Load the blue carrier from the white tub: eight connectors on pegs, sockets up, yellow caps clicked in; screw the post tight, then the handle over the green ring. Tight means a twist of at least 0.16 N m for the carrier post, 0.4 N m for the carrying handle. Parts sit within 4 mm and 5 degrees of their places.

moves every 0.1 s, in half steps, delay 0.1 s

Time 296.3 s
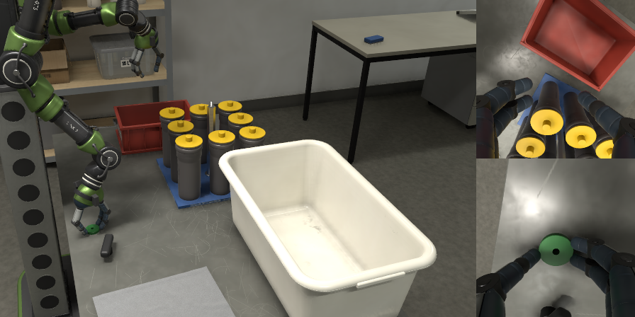C530 R396753580500600500571500570035t500473646i512526647m488524647e361626584 L423674707500600501571500570054t500536645i512465646m488466646e326628695

hold
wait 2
R500488500
R500468500
R500448500
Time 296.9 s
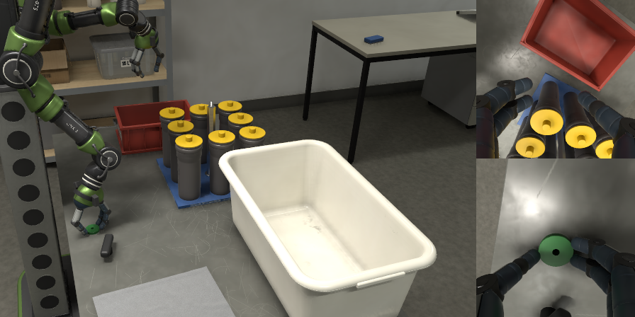C530 R396753580500600500571500570035t500473645i512527646m488525646e361626584 L424674707500600501571500570054t500536645i512465646m488466646e326628695

R500438500
R500452500t500502500
R500472500
hold
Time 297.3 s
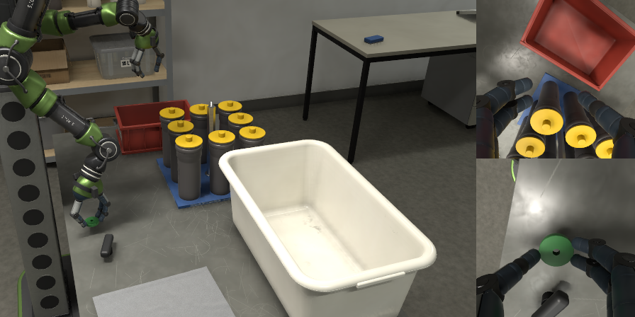C530 R396745580500600500571500571035t500473645i512527647m488525646e354623583 L424674706500600501571500570054t500536645i512465646m488466646e326628695

hold
hold
R514484503503492497500
R533464509507482495500
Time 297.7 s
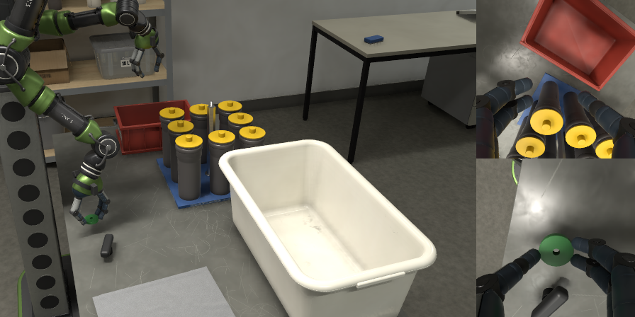C530 R396744580500600500571500571036t500473645i512527647m488525646e353622583 L424674706500600501571500570054t500536645i512465646m488466646e326628695

R556438517510470492500
R571420524511460489500
R582408530511454489500
R587404537511450489500
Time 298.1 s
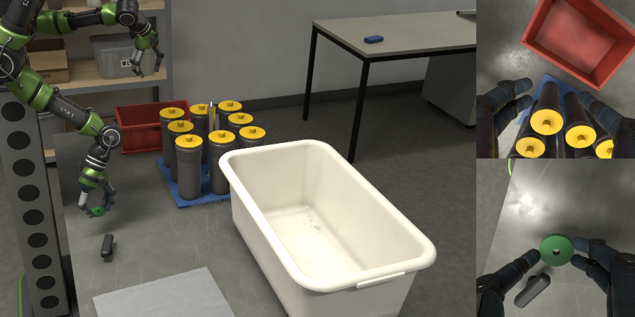C530 R404734583504600505558493581036t500473645i512527647m488525646e350619578 L424674707500600501571500570054t500536645i512465646m488466646e326628695

R592404544511450489500
R591406548511450489500
R594408556509450490500
R596410561507448491500
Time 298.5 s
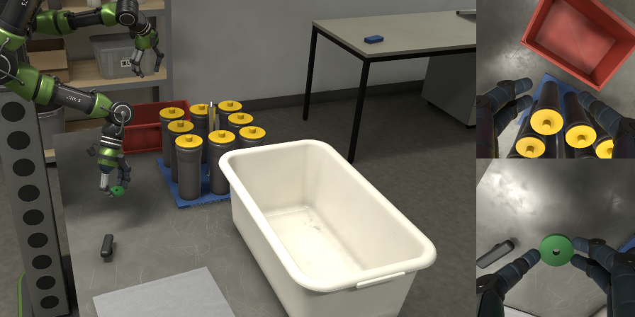C530 R417721589507599512537487592036t500473645i512527647m488525646e351619572 L424674706500600501571500570054t500536645i512465646m488466646e326628695

R598414570505448492500
R600418575503448492500
R598422582503450492500
R600426586502450493500
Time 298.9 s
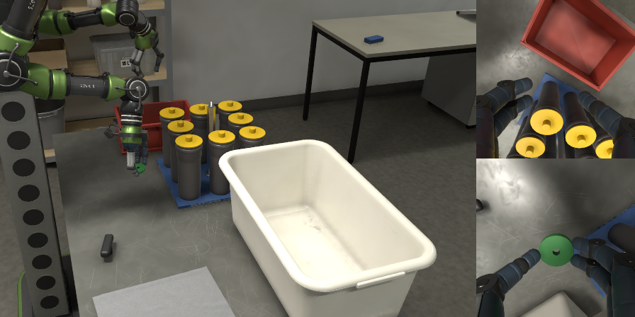C530 R434705601507598518505482598036t500473645i512527647m488525646e361623568 L424674706500600501571500570054t500536645i512465646m488466646e326628695

R598430593500450496500
R595432596497452497500
R593432602494452496500
R590434605494454496500
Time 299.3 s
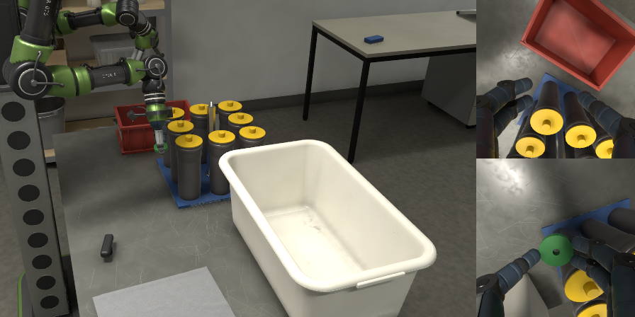C530 R450694615504598519478483596036t500473645i512527647m488525646e376630573 L424674706500600501571500570054t500536645i512465646m488466646e326628695

R588436607494454496500
R585436609492456497500
R583436610490458497500
R580436613490458497500
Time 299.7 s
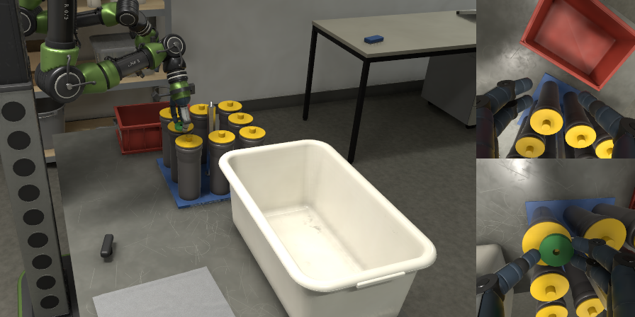C530 R464684632502599515454487588035t500473645i512527647m488525646e393634584 L424674707500600501571500570054t500536645i512465646m488466646e326628695

R577438616490456497500
R576442619489456498500
R572456620486456497500
R569472617486456497500
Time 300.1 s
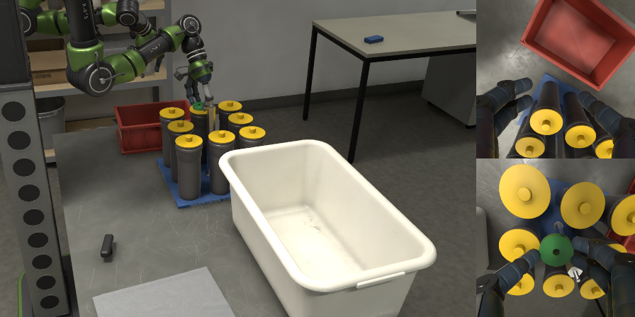C530 R475675648500599510437492577035t500473645i512527647m488525646e405635596 L424674707500600501571500570054t500536645i512465646m488466646e326628695

R556494601487460499500
R543510578489468498500
R525514548493480498500
hold
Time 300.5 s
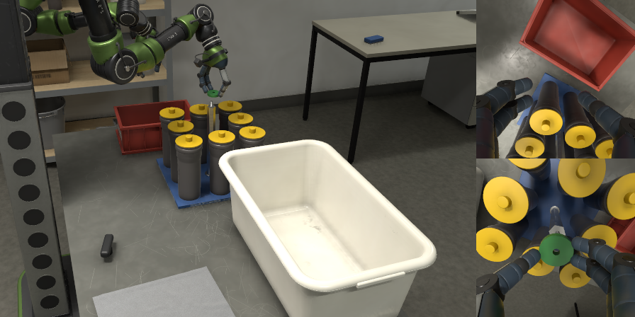C530 R486674667499600501420499560035t500473645i512527647m488525646e418631612 L424674707500600501571500570054t500536645i512465646m488466646e326628695

hold
hold
hold
hold
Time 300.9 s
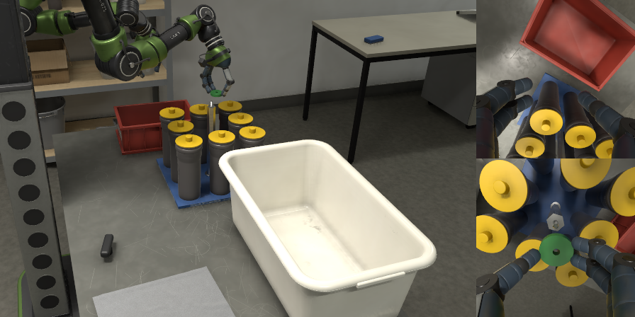C530 R487674668500600500419500558035t500473645i512527647m488525646e418631613 L424674707500600501571500570054t500536645i512465646m488466646e326628695

hold
hold
R497498497
hold
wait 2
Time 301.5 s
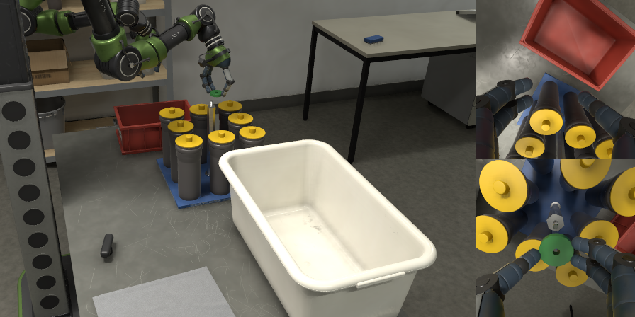C530 R487674668500600500419500558035t500473645i512527647m488525646e418631612 L424674707500600501571500570054t500536645i512465646m488466646e326628695

hold
R488502485498498501500
R479506474
R474512467
R476516471
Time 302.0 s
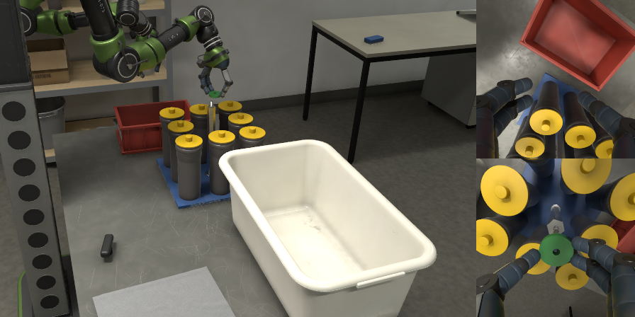C530 R485675666500600500418500558035t500473645i512527647m488525646e417631611 L424674707500600501571500570054t500536645i512465646m488466646e326628695

R484514480
hold
hold
hold
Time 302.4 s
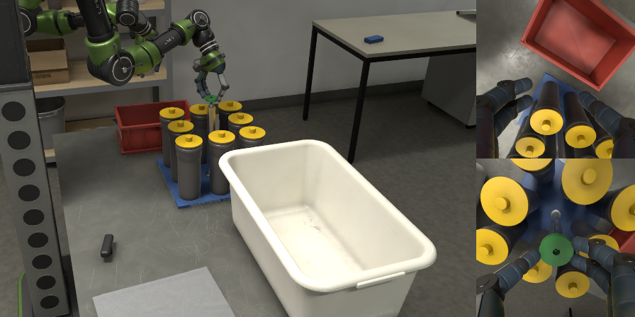C530 R483677663500600500418500558035t500473645i512527647m488525646e414632608 L424674707500600501571500570054t500536645i512465646m488466646e326628695

hold
hold
R497500499
R497504499
R499506498
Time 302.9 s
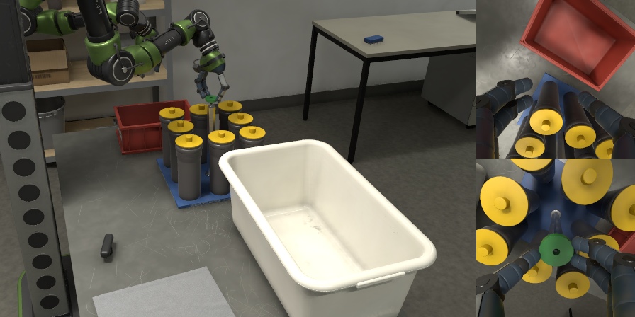C530 R483677663500600500418500558035t500473645i512527647m488525646e414632608 L424674707500600501571500570054t500536645i512465646m488466646e326628695

R499506498
R499506498
R497506499
R497506499
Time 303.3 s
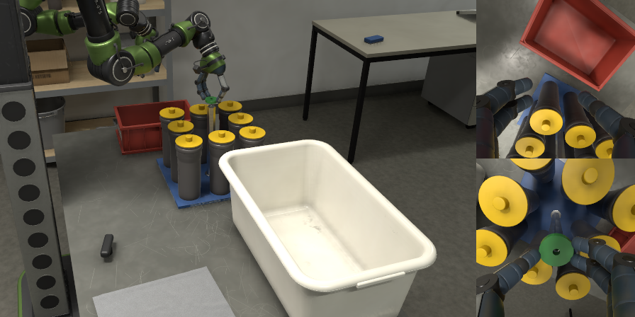C530 R483679663500600500418500558035t500473645i512527647m488525646e414632608 L424674707500600501571500570054t500536645i512465646m488466646e326628695

R497506499
hold
hold
hold
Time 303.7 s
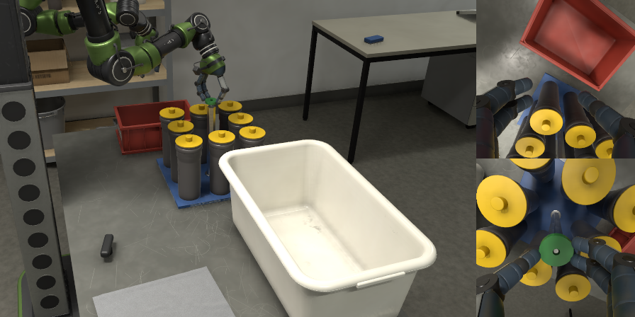C530 R483679663500600500418500558035t500473645i512527647m488525646e414633608 L424674707500600501571500570054t500536645i512465646m488466646e326628695

hold
R499512498
R497522497
R497522497
hold
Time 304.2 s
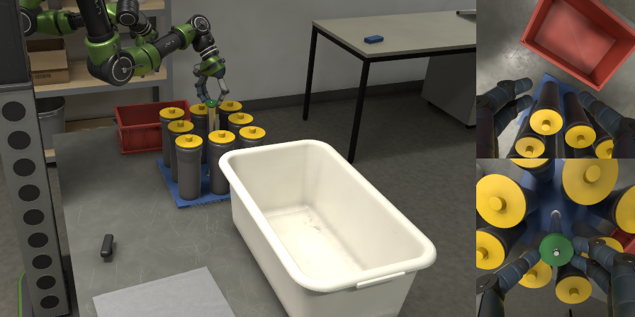C530 R483682663500600499418500558035t500473645i512527647m488525646e414633607 L424674707500600501571500570054t500536645i512465646m488466646e326628695

hold
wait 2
Rt500501500i500499500
R499498498t500501500i500500501m500499500
R499496498t500498500i500502500m500502500
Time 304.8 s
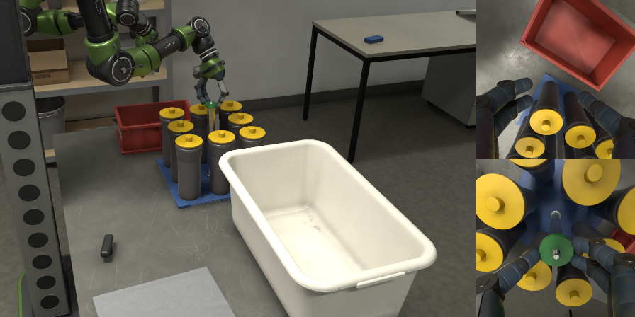C530 R483683663500600500418500558036t500473645i512527647m488525646e414633607 L424674707500600501571500570054t500536645i512465646m488466646e326628695

R499490498t500497500i500503500m500503500
R499470498t500495500i500504499m500505500
R498448494500502500500t500492500i500508500m500509500
R497432469498514501500t500488500i500511500m500513500
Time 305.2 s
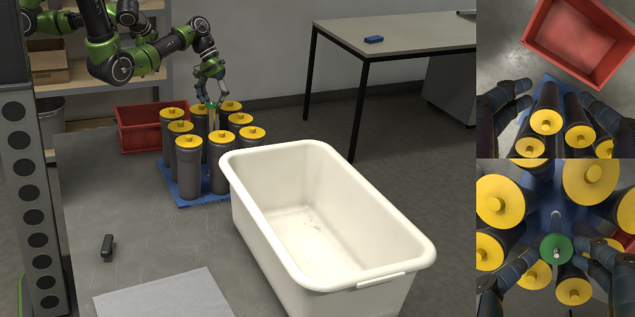C530 R483681663500600500418500558041t500470645i512530647m488527647e414633607 L424674707500600501571500570054t500536645i512465646m488466646e326628695

R495434436499526503500m500511500
R491460403497538503500t500493500
R489490382498546505500
R486518375498550505500
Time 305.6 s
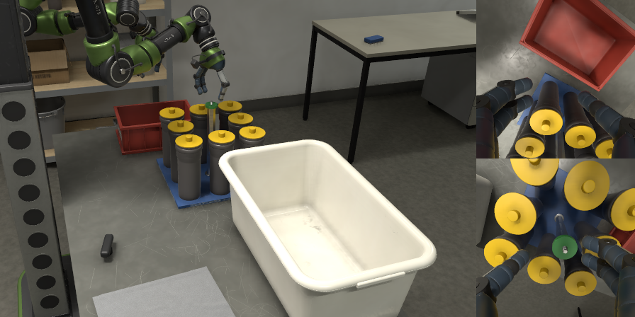C530 R482672656499600499425500566063t500459646i512540647m488539647e413633605 L424674707500600501571500570054t500536645i512465646m488466646e326628695

R485534371498552505500m500501500
R483544372495552504500
R480550375495552504500
R476554376495550504500
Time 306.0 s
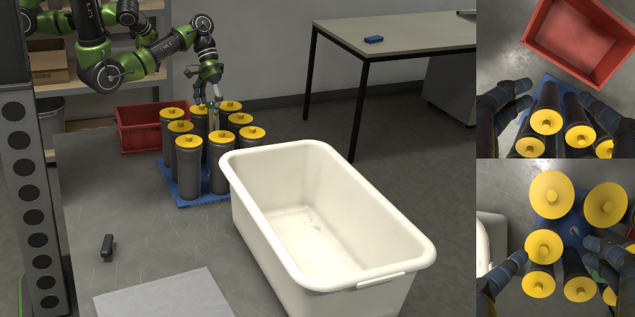C530 R480676636496600499446498584065t500458646i512540647m488540647e408635597 L424674707500600501571500570054t500536645i512465646m488466646e326628695

R473554380495550504500
R469556381495552504500
R467556386496552501500
R463556392496552501500
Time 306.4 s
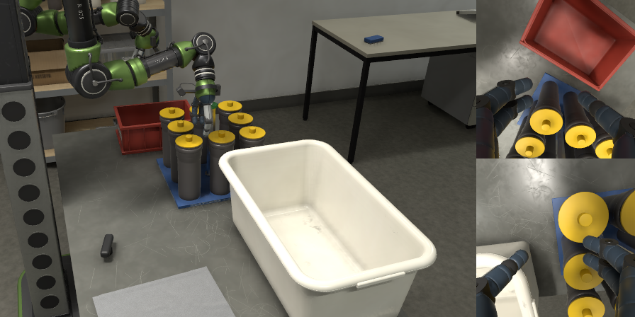C530 R477684617493600499472499596065t500458646i512540647m488541647e401635591 L424674707500600501571500570054t500536645i512465646m488466646e326628695

R461558399496552501500
R455558406497552503500
R453560411497552503500
R449562417497552503500
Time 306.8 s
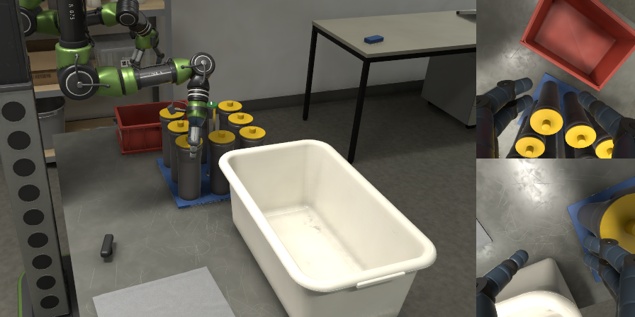C530 R470695598491600500504500600065t500458646i512540647m488541647e393635589 L424674706500600501571500570054t500536645i512465646m488466646e326628695

R446562422496552501500
R443562423496552501500
R440560427496550501500
R437560430498550501500
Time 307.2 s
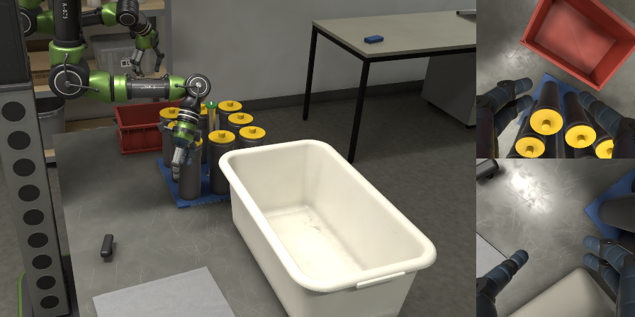C530 R463704587490600501529502596065t500458646i512540647m488541647e389634589 L424674706500600501571500570054t500536645i512465646m488466646e326628695

R436558433498552501500
R434556435498552501500
R433556438498552501500
R430554441497552499500
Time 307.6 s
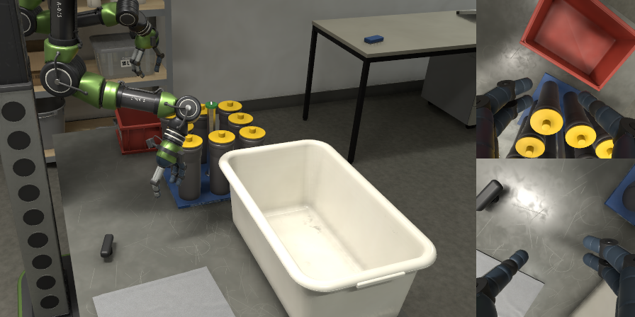C530 R452714575490599504558502582065t500458646i512540647m488541647e385634592 L424674706500600501571500570054t500536645i512465646m488466646e326628695

R431552443497552499500
R428552446496552500500
R427550451496552500500
R424548454495552498500
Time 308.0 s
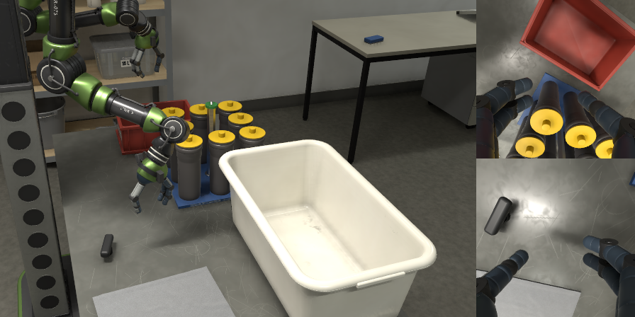C530 R442722567492600506576502565065t500458646i512540647m488541647e383633596 L424674706500600501571500570054t500536645i512465646m488466646e326628695

R424546459495552498500
R419544463494550496500
R418540470492550497500
R415538475492550497500
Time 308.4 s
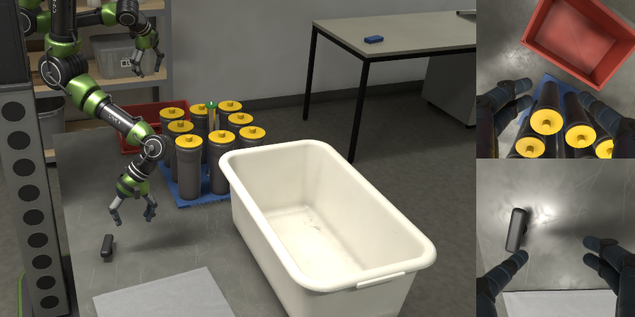C530 R429731559496600505593502537065t500458646i512540647m488541647e383633602 L424674706500600501571500570054t500536645i512465646m488466646e326628695

R418532482492548495500
R427528488492542495500
R441520493492534497500
R462512495
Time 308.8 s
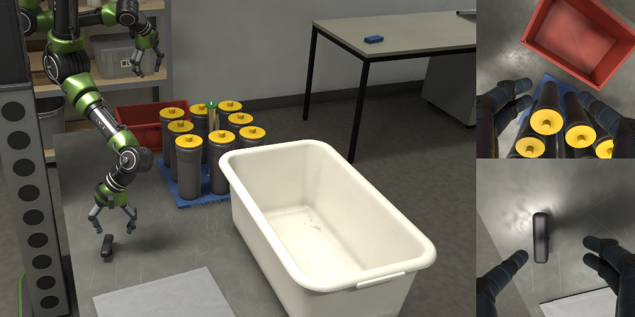C530 R416736556500600502599500512065t500458646i512540647m488541647e384632608 L424674706500600501571500570054t500536645i512465646m488466646e326628695

hold
R493502498498504501500
hold
hold
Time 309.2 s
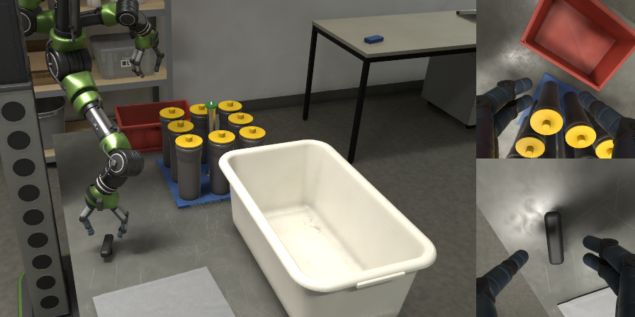C530 R413737555500600501600500506065t500458646i512540647m488541647e384632610 L424674707500600501571500570054t500536645i512465646m488466646e326628695

hold
R498516501t500505500i500495500m500495500
R498532501500502500500
R497546499t500505500m500495500
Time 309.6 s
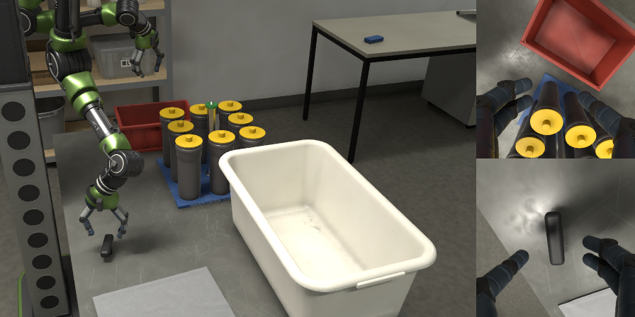C530 R412739555500600500600500505059t500461646i512538647m488538647e385632609 L424674707500600501571500570054t500536645i512465646m488466646e326628695

R497550499t500501500i500499500m500499500
R497548499500502500500t500507499i500494499m500495499
R498542501t500503500i500497500m500497500
R498528501t500508499i500494499m500494499
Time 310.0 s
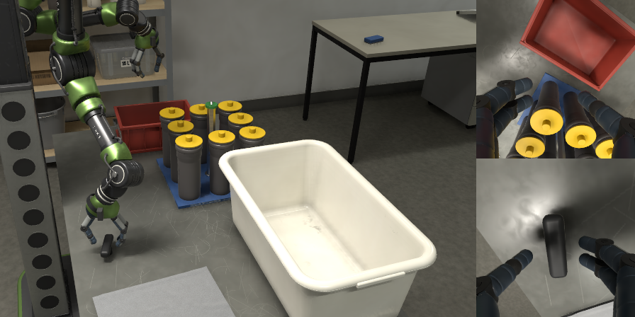C530 R412747555500600500600500504050t500466645i512533646m488534646e389633605 L424674706500600501571500570054t500536645i512465646m488466646e326628695

Rt500499500i500499500m500499500
Rt500499500i500501500
hold
R500500500i500501500
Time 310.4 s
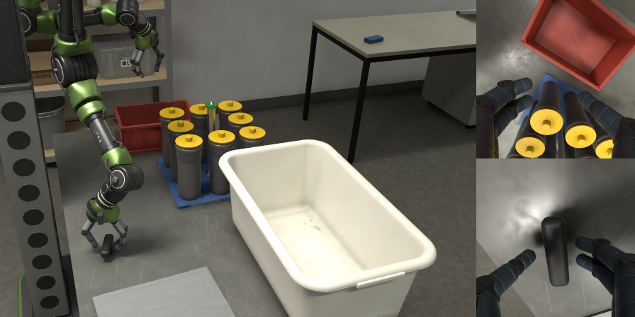C530 R412749555500600500600500504049t500466645i512533646m488532646e390634604 L424674706500600501571500570054t500536645i512465646m488466646e326628695

hold
Rt500508500i500492500m500492500
Rt500512500i500488500m500489500
Ri500488500m500489500
Rt500511500i500488500m500489500
Rt500505500i500496500m500496500
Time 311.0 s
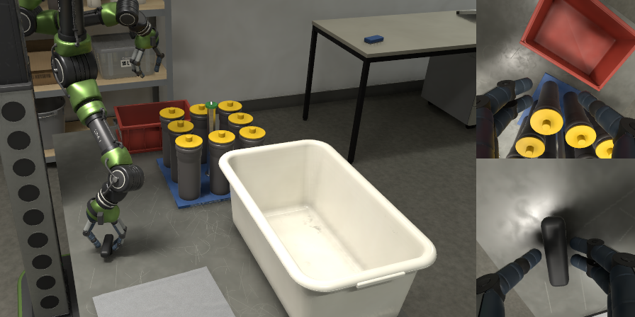C530 R412749555500600500600500504028t500477645i512522646m488522646e390634604 L424674706500600501571500570054t500536645i512465646m488466646e326628695

Rt500507498i500495499m500496499
Rt500515494i500489496m500489496
Rt500524488i500481492m500482493
Ri500481492m500481493
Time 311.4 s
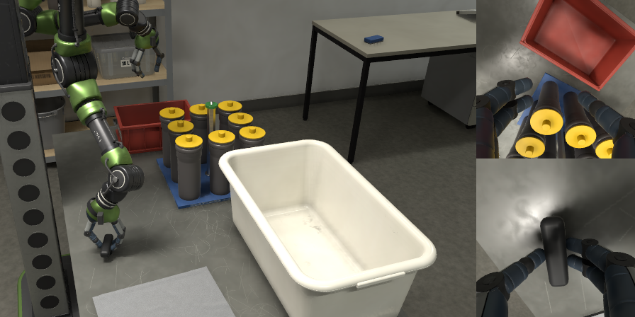C530 R412749555500600500600500504022t500481645i512519647m488520646e390634604 L424674706500600501571500570054t500536645i512465646m488466646e326628695

Rt500523489i500479491m500480492
Rt500522490m500479492
hold
hold
R500482500
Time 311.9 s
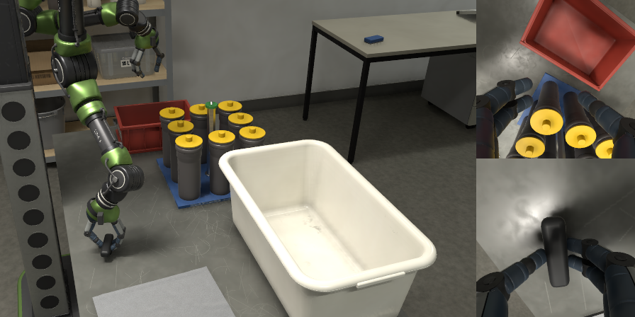C530 R412749555500600500600500504020t500483644i512519646m488520646e390634604 L424674706500600501571500570054t500536645i512465646m488466646e326628695

R500464500
R498446501
R498440501
R498454501
